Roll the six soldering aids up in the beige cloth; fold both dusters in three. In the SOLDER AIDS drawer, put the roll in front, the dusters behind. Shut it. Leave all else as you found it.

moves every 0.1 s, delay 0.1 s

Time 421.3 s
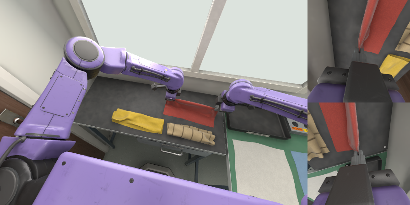C557 R586653332504598520521480596002e626565258 L524656350505598520479521404003e452559319 E512558

R498501488506500498500 L497501492508500499500
R497507487507500498500 L497505490509500499500
R497509486508500498500 L497507489509500498500
R497511486508500498500 L497508489510500498500
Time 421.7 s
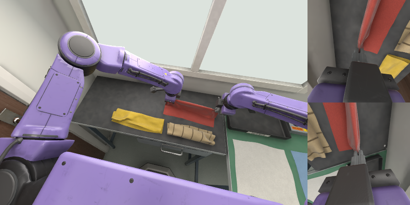C557 R586654329506597525520474594002e629566253 L523656348506596528479528406003e452556318 E512558

R497511487508500498500 L496509489509500498500
R498512488508500498500 L497510490509500498500
R498514490507500498500 L497511491508500498500
R498515491507500499500 L497513492508500499500
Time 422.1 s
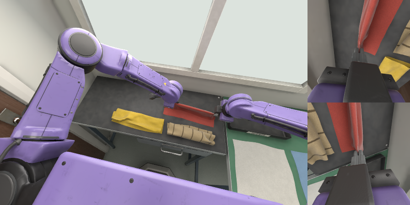C557 R585657325508594534520465592002e630568250 L523659344508593537480538410003e455553317 E512558

R498516491506500499500 L497514492508500499500
R499516491506500499500 L498514493508500499500
R499516491506500498500 L498514492508500498500
R499516491506500498500 L498514493508500498500
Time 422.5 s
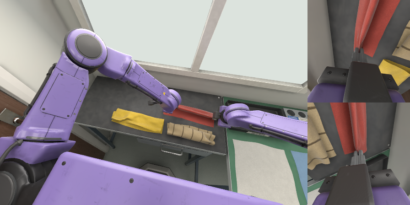C557 R584663322509591541519458589002e631571248 L522663342510589545481547414003e458554316 E512558

R499516492506500498500 L497513493508500498500
R499512494505500499500 L498510495
R499508496 L499506497
R500503498 L499503499
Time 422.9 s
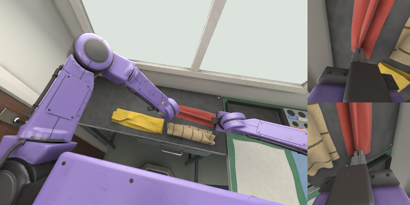C557 R584667320510589545518453587002e631574248 L522667340512585551482552417003e460557316 E512558

hold
hold
hold
R500500498500500500515 L499500499501499500514
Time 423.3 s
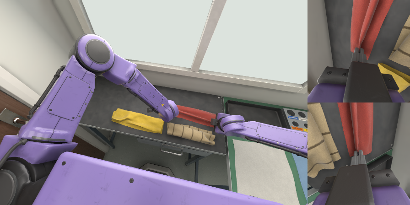C557 R584667320510588546518453586002e631574247 L521667340512585551482553417003e460557316 E512558

R500499497 L499499497
hold
hold
hold
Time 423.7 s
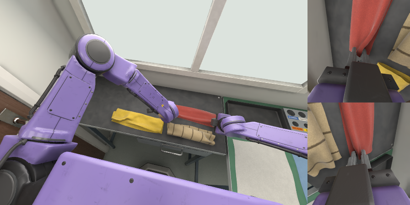C557 R584667319510588546518453586017e632574247 L521667339511585552482553417017e461557316 E512558

R499499499 L499499499
R499493495498500500500 L498493495498500501500
R499486490497500500500 L496486490495500502500
R498479487496500501500 L496479486493500502500
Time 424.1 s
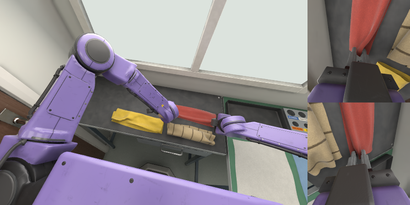C557 R584665318510589545518454587017e632573245 L521665338511585551482552416017e460555316 E512558

R497477486495501501504 L496477485492500502508e488481497
R494477489493500502500 L500478487488500503500e487485498
R492479494491500502509 L504480491484499504507e487490500
R489480498490500502500e497490508 L509481494480499505500e489496501
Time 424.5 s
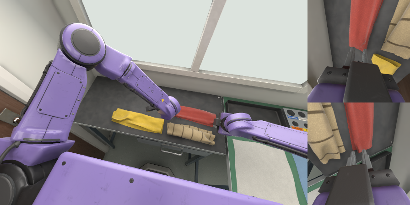C557 R582657314508592538519461590026e633571242 L521658334507592538481539410032e456549315 E512558

R487481501490500502504 L512481496478500505508
R487481502490500502500 L514481496476500505500
R488482502490500502500 L514481496477500504500
R491487501 L510486496483500503500
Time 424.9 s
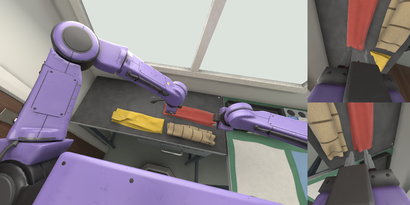C557 R579652315507595529520470593030e632567246 L524652332503598518480518404040e454551316 E512558

R494493500495500501500
hold
hold
hold
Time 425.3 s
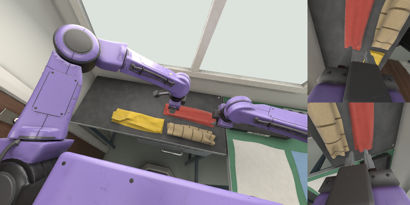C557 R577650315506597525520474595030e631565248 L526650332501600509479509403040e454552316 E512558

hold
B496500500
B484500500
B467500500
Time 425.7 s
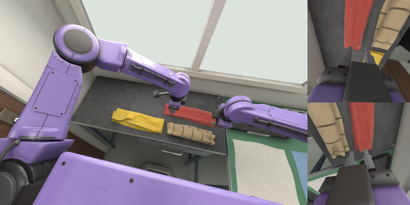C558 R577651314506597524520475595030e630565246 L525651331501600509479509403040e453552315 E512558

B453500500
B447500499
B449500499
R500500501 B459500499
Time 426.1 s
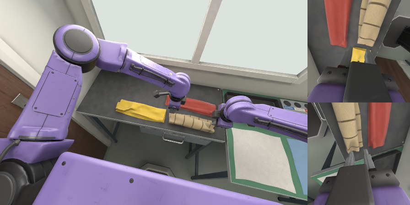C557 R577650315506597525520474594030e631565250 L526650333502600510479510403040e454552318 E512558

B475500500
hold
hold
hold
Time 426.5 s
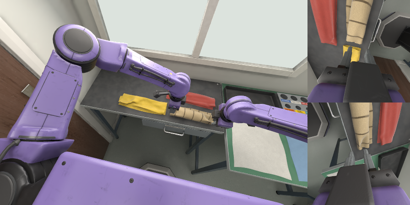C557 R577650315506597525520474594030e631565248 L526650332501600510479510403040e454552316 E512558

hold
hold
R483505494506500499500
R467511491511500498500
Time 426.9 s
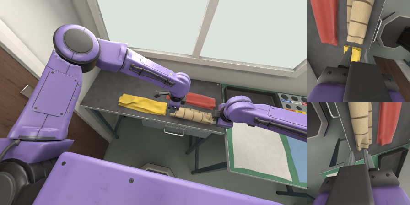C557 R577650315506596526520473594030e631565249 L526650332501600510479510403040e454552317 E512558

R452517487516500497500
R447518486517500496497e483512541
R447520485518500496500e476521548
R449522486518500497500
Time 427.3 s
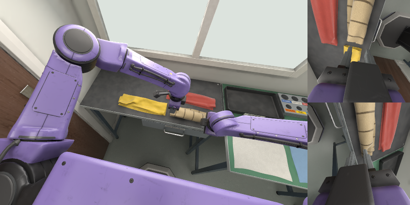C557 R562656310510590542519457588027e626568260 L526650332501600509479509403040e454552316 E512558

R454525489516500498500
R460527492513500499500
R465530495510500499500
R469532496509499498500
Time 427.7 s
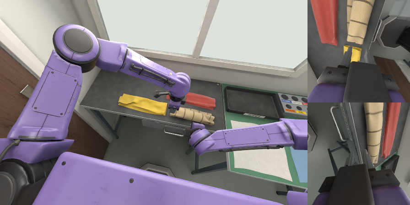C557 R547665307513582556518442580027e615578274 L526650332501600509479509403040e454552316 E512558

R471534497508499498500
R472535498508499498500e466542518
R472535498508500499500
R472535498508500499500
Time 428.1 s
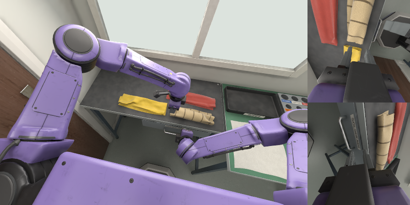C557 R539675306514577563516436575027e603591281 L526650332501600509479509403040e454552316 E512558

R473534497508500499500
R474532497507500498500
R481523498505500499500
R489513499
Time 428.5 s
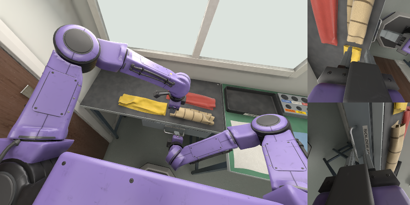C557 R531686306515571568515430570027e592603283 L526650332501600509479509403040e454552316 E512558

hold
hold
hold
hold
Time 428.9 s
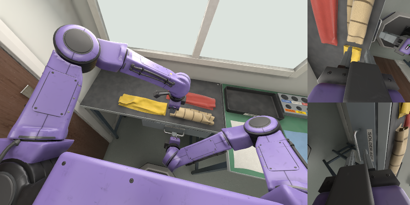C557 R530687306515571569515429569027e591604283 L525650332501600509479509403040e454552316 E512558

R502507505
R503515511
R504520515
R504520517500499500500
R504518516
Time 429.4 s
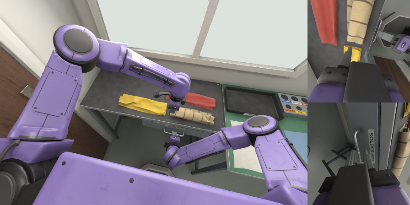C557 R531691309515571569515429569027e589604284 L526650332501600509479509403040e454552316 E512558

R503515514e496503500
R502510510
R501506505500500500500
hold
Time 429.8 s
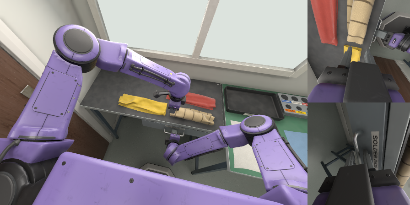C557 R532696313515571569515429569027e588605284 L526650332501600509479509403040e454552316 E512558

R500500500500500500493
hold
hold
R500500500500500500493
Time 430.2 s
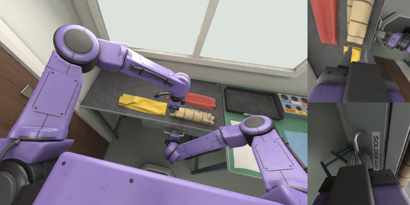C557 R532696313515571569515429569020e589605284 L526650332501600509479509403040e454552316 E512558

hold
R500500500500500500495
hold
R500500500500500500497
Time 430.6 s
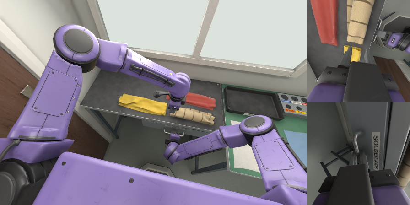C557 R532696313515571569514429569010e588605284 L526650332501600509479509403040e454552316 E512558

hold
R500500500500501501497
R500500500500501501497
R500500500500501501497
R500500500500501501497
R500500500501501501497
R500500500501501501497
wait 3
R499500495499501501500
R498500489498502501500
R497500484
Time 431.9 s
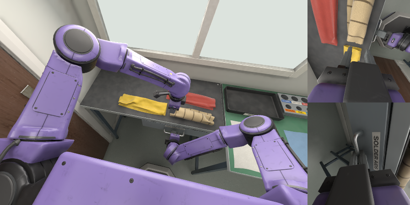C557 R532696313515570569514429569010e588605284 L526650332501600509479509403040e454552316 E512558

R496500481497502502500
R496500481
R495500479497502503500
R494500476496502503500
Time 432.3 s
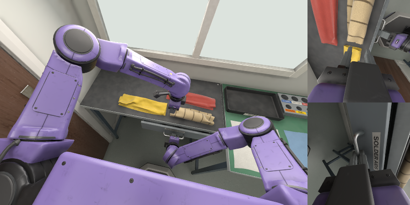C557 R531696307515572567514431571010e588607283 L526650332501600509479509403040e454552316 E512558

R493500473495501503500
R493500471494501504500e504507494
R493500470494501504500e505508493
R493500470494501504500
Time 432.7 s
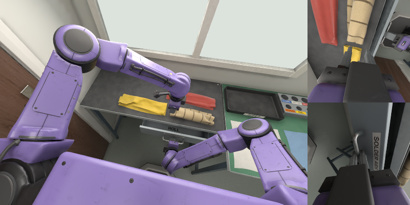C557 R529696299515576563515435575010e589609282 L526650332501600509479509403040e454552316 E512558

R492500470494501504500
R492500470494501504500
R492500469494501504500
R492500469494502504500
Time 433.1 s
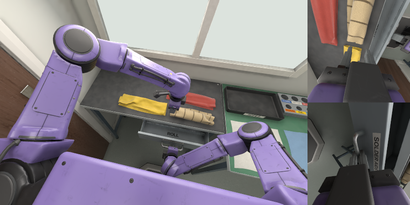C557 R527696290514580558516441579010e588611280 L525650332501600509479509403040e454552316 E512558

R492500469493502504500
R492500470493502504500e502509493
R492500471493501504500
R494500479495501504500
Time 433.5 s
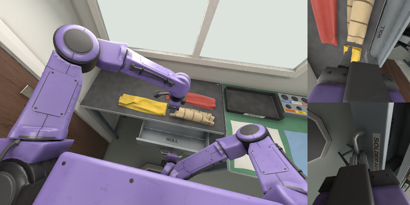C557 R525697279513585551517448584010e588614279 L525650332501600509479509403040e454552316 E512558

hold
hold
hold
hold
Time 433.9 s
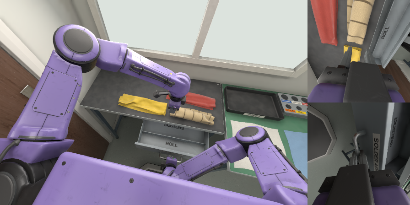C557 R524697276512587549517450585010e588614278 L525650332501600509479509403040e454552316 E512558

R497500495499502503500
R496500490498502504500
R495500485496502504500
R494500484496502504500
R494500484496502504500
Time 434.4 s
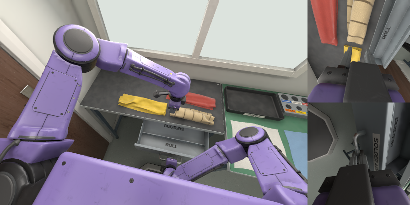C557 R523697273511588546518452586010e588615278 L525650332501600509479509403040e454552316 E512558

R494500484496502505500
R494500484496502505500
R494500485496502505500e503504495
R495500489497502504500
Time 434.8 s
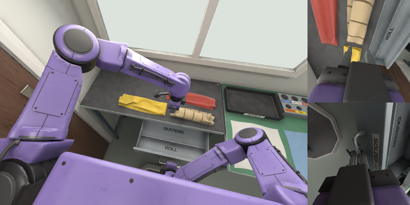C557 R522697268509590542519457588010e588616277 L525650332501600509479509403040e453552316 E512558

hold
R497500498499502503500
hold
hold
